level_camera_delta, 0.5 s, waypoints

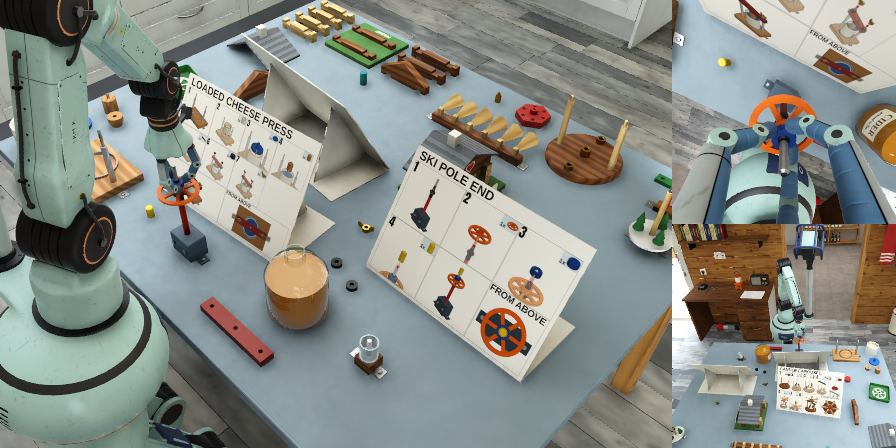R -336 962 1115, 0 100 -1, 69 -1 -72, 19, tips 0 -17 145, 17 1 144, -10 16 145. Base. Camera 1169, 0 70 72, 100 0 0

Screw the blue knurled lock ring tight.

R499498498500500500513t500492501i508505501m492503501 B500500500
